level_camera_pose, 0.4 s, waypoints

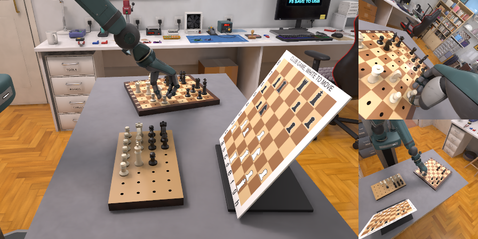R -52 371 900, 0 100 0, 93 0 36, 18, tips 15 30 124, 24 63 125, 6 63 125. Camera 1274, 0 46 89, 100 0 0
R487593475500600500593500536018t500500500i500500500m500500500

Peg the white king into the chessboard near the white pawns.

R486580467500600500595500531018
